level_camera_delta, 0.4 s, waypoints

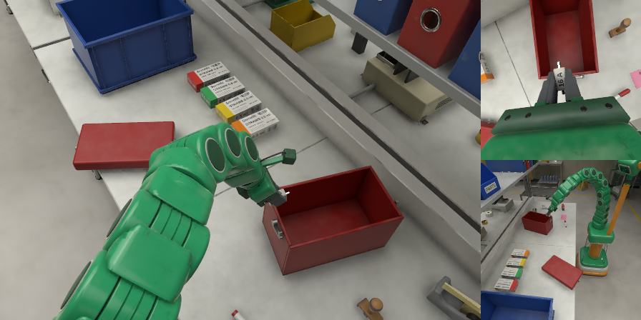R 100 751 494, 49 86 16, 33 -1 -94, 19. Camera 992, 2 78 62, 100 -2 0

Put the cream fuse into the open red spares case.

R659533536503505495481
